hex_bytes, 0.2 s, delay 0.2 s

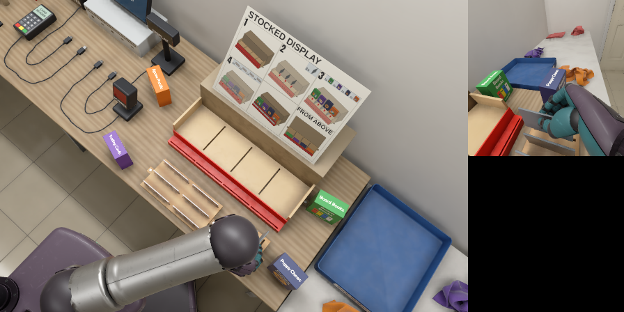R 145 1193 146, 45 70 55, 78 -1 -63, 0, tips 16 39 124, 21 54 126, 4 53 125, -12 51 122, -28 50 109. Base. Camera 1322, 6 94 35, 100 -7 0

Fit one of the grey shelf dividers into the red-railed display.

8FE60A8C97F981C7F0FFF800800800800800800800800800800800800800800800800800800
